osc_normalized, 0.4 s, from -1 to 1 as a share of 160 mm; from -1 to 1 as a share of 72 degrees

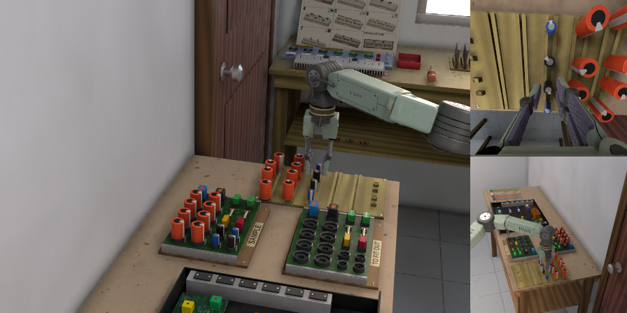R 667 -341 48, 0 0 -100, 79 -61 0, 28. Base. Camera 1544 939 809, -40 -81 -43, -90 44 3

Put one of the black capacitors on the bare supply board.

[-0.001, -0.001, -0.082, 0.000, 0.000, 0.000, 0.54, 0.000, 0.000, 0.000]
